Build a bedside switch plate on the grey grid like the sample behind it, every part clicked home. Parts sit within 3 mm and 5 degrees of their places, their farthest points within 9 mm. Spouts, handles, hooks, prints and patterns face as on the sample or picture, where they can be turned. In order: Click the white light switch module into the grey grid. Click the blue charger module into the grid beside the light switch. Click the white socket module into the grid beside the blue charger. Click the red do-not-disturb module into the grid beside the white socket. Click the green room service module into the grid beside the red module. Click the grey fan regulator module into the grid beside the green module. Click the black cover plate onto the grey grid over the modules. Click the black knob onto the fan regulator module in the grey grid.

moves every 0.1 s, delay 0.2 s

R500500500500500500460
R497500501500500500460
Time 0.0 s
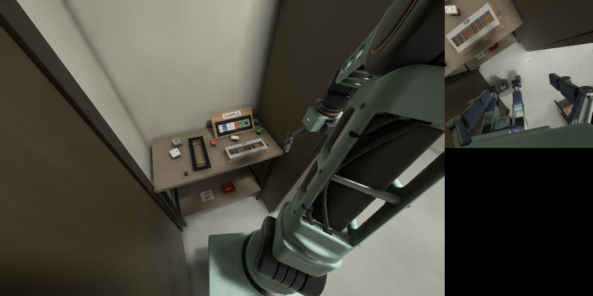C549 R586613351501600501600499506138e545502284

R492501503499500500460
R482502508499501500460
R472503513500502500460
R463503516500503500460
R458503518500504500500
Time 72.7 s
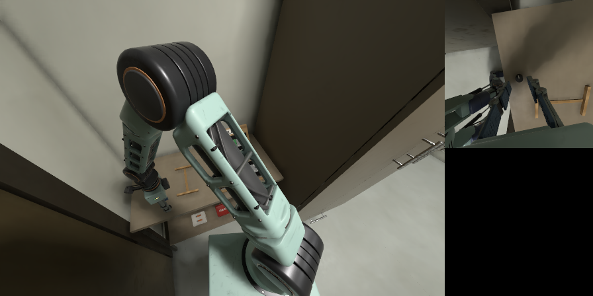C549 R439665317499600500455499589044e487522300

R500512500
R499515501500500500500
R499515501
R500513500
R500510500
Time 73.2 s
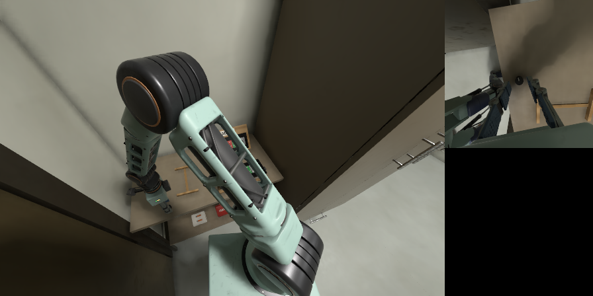C549 R439671317500600500455500589044e483527302

R500505500500500500460
R500503500500500500460
R500502500500500500460
R500501500500500500463
hold
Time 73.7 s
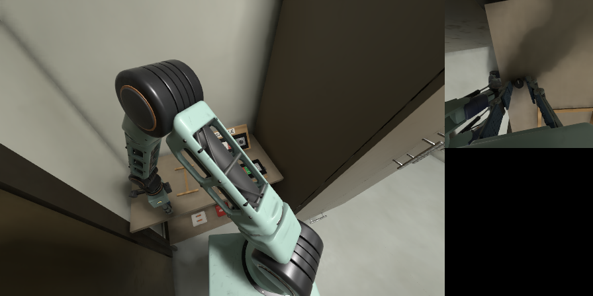C549 R439674317500600500455501589025e481529303

hold
hold
hold
R500493500
R501485501
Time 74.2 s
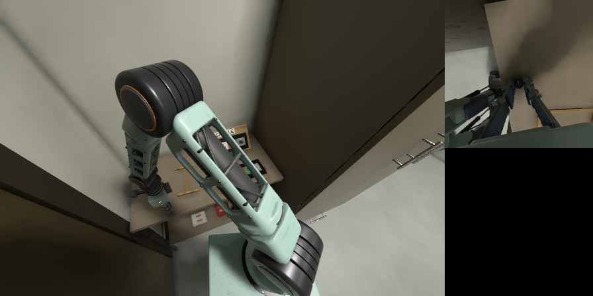C549 R439674317500600500455501589022e481529303

R506473503500501500500
R513464506500503500500
R525465512500507500500
R537475517500513500500
R545487521499519500500
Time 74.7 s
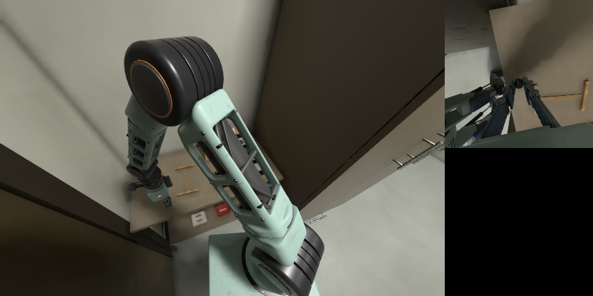C549 R445660320500600500460500592022e493519300

R548495522499523499500
R547499522500525499500
R548500522500525499500
R548500522500525499500
R548501523500525499500
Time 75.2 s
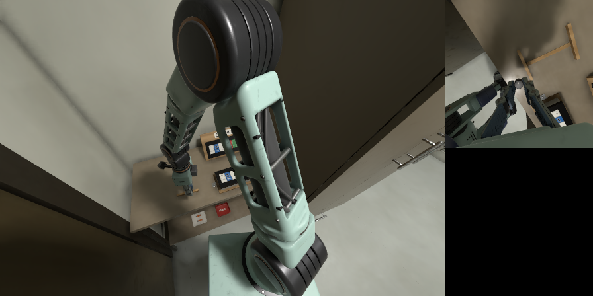C549 R471656332499600499502501600022e507512300

R547501522500525499500
R547500522501525499500
R548500522501524499500
R548500522500524499500
R548500523500525500500
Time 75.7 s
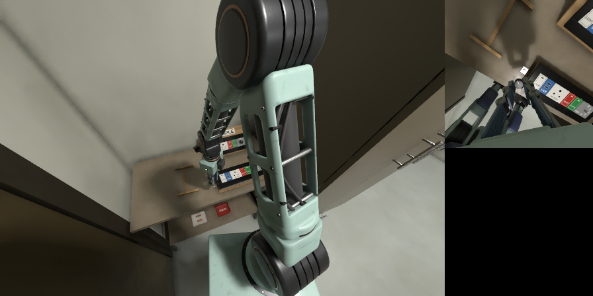C549 R498656344500600500548500588022e517511304

R547500523500525500500
R547500522500525499500e511504510
R547500522500524499500e510505510
R548500523500523499500
R547501522500521499500
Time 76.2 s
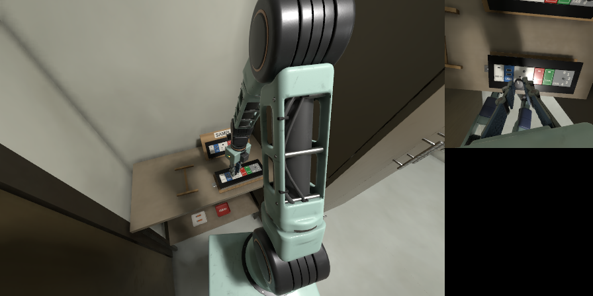C549 R525656357499600499583501556022e526512309

R544503521501516499500
R540505519501510499500
R527506513
R515507507500501500500
R506505503
